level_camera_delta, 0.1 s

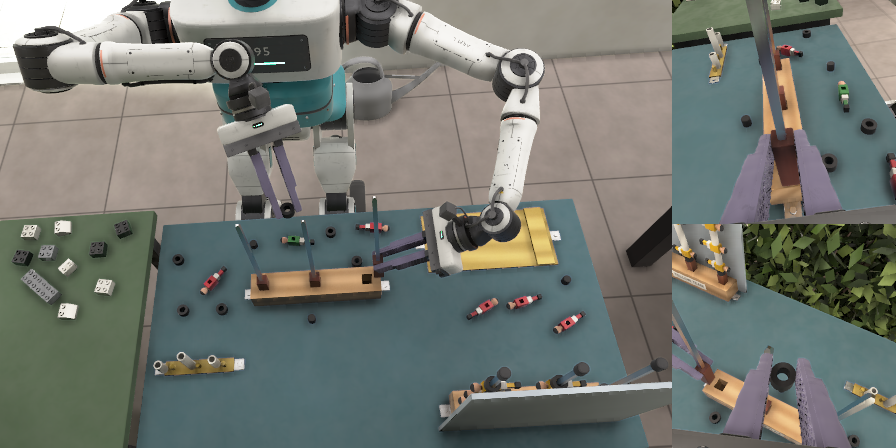R -121 788 459, 27 71 -65, -93 1 -38, 24. L 49 1003 450, -84 55 -4, -5 0 100, 21. Base. Camera 1835, -4 88 47, 100 4 0

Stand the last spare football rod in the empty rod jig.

R500500500500500500476 L480505493500499506479 B500500500
